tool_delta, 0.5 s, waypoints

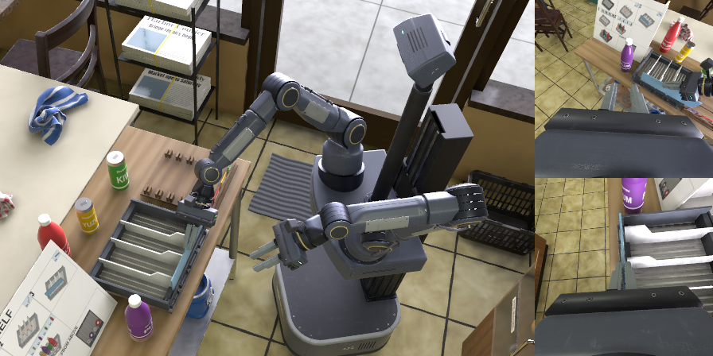R -113 1451 873, -21 72 -67, -95 0 31, 3. L 75 1246 710, -79 58 -20, -24 0 97, 24. Base. Camera 2383, 6 79 61, 100 -8 0

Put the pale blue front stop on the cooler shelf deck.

R476500523500501500497 L500500499 B500500500
